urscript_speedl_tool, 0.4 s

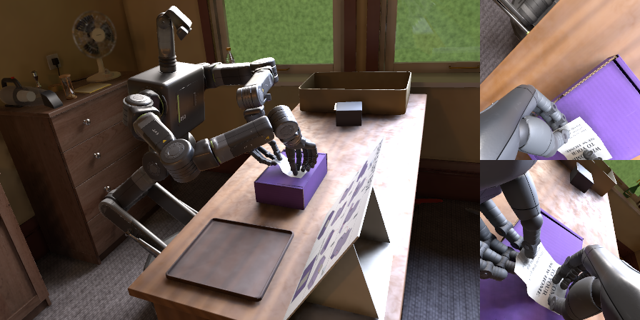R 116 577 1091, -1 100 -2, 55 3 83, 15, tips 15 31 124, 21 61 125, 4 61 125, -13 63 122, -27 65 109. L 57 558 1143, 63 69 -34, 61 -72 -33, 0, tips 15 -40 123, 21 -50 125, 4 -51 123, -12 -48 122, -28 -50 109. Base. Camera 1446, -5 43 90, 99 12 0

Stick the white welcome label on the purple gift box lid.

speedl(in_tool([0.000, 0.000, 0.000, 0.00, 0.00, 0.00]), a=5) # right
rq_move(212) # right
set_thumb([0.000, 0.001, 0.002]) # right
set_index([0.000, 0.000, 0.000]) # right
set_middle([0.000, 0.000, 0.000]) # right
set_ring([0.000, 0.000, 0.000]) # right
set_little([0.000, 0.000, 0.000]) # right
speedl(in_tool([0.001, 0.006, -0.002, 0.00, 0.00, 0.00]), a=5) # left
rq_move(255) # left
set_thumb([-0.001, 0.037, 0.013]) # left
set_index([0.000, -0.024, 0.010]) # left
set_middle([-0.001, -0.016, 0.007]) # left
set_ring([0.000, 0.000, 0.000]) # left
set_little([0.000, 0.000, 0.000]) # left
set_base([0.000, 0.000, 0.000])
